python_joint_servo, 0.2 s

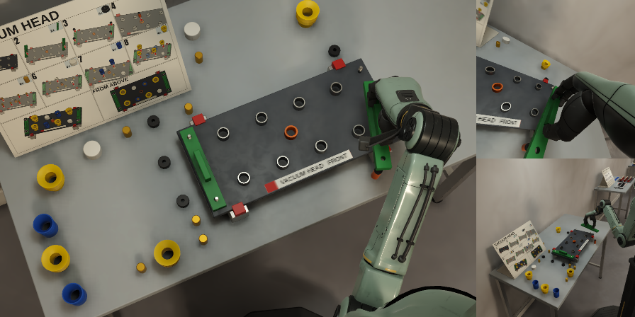R joints -5 5 116 13 -87 -18, 566 109 1019, 0 0 -100, 89 46 0, 58, tips 19 16 148, 31 97 150, 8 89 150, -14 52 67. Torso joints 789. Base. Camera -17 165 2245, 30 13 -94, 41 -91 1
arm.servo_j([-0.094, 0.093, 2.030, 0.223, -1.513, -0.322])
arm.gripper.move(0.058)
arm.move_thumb(0.019, 0.016, 0.148)
arm.move_index(0.031, 0.097, 0.150)
arm.move_middle(0.008, 0.089, 0.150)
arm.move_ring(-0.014, 0.052, 0.067)
torso.move(0.789)
base.move(0.000, 0.000, 0.000)

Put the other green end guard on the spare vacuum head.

arm.servo_j([-0.094, 0.092, 2.036, 0.223, -1.517, -0.321])
arm.gripper.move(0.043)
arm.move_thumb(0.020, 0.029, 0.147)
arm.move_index(0.029, 0.086, 0.149)
arm.move_middle(0.008, 0.088, 0.149)
base.move(0.043, 0.000, 0.001)
